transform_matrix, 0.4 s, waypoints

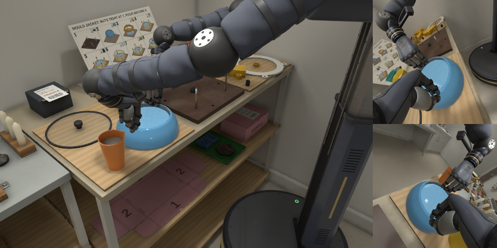R 530 -5 877, 1 0 -100, 22 98 0, 0, tips 15 40 123, 21 52 126, 3 53 125, -12 55 121, -28 49 109. L 567 154 877, 0 0 -100, 22 97 0, 0, tips 15 -40 124, 21 -51 125, 5 -54 125, -12 -55 121, -27 -50 109. Base. Camera 291 866 1396, 13 -82 -56, -99 -15 -1
right matrix: -0.975 0.220 0.005 0.530 0.220 0.975 -0.001 -0.005 -0.005 0.000 -1.000 0.877; gripper: 0.000; thumb: 0.015 0.040 0.123; index: 0.021 0.052 0.126; middle: 0.003 0.053 0.125; ring: -0.012 0.055 0.121; little: -0.028 0.049 0.109
left matrix: -0.975 0.223 -0.001 0.567 0.223 0.975 -0.001 0.154 0.000 -0.001 -1.000 0.877; gripper: 0.000; thumb: 0.015 -0.040 0.124; index: 0.021 -0.051 0.125; middle: 0.005 -0.054 0.125; ring: -0.012 -0.055 0.121; little: -0.027 -0.050 0.109
base: 0.000 0.000 0.000

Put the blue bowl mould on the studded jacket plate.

right matrix: -0.975 0.222 0.003 0.530 0.222 0.975 -0.001 -0.006 -0.003 -0.001 -1.000 0.902; thumb: 0.019 0.070 0.108; index: 0.019 0.030 0.115; middle: 0.005 0.043 0.120; ring: -0.012 0.052 0.119
left matrix: -0.975 0.221 -0.002 0.567 0.221 0.975 -0.001 0.154 0.002 -0.002 -1.000 0.902; thumb: 0.020 -0.071 0.108; index: 0.019 -0.032 0.116; middle: 0.005 -0.046 0.120; ring: -0.012 -0.051 0.120
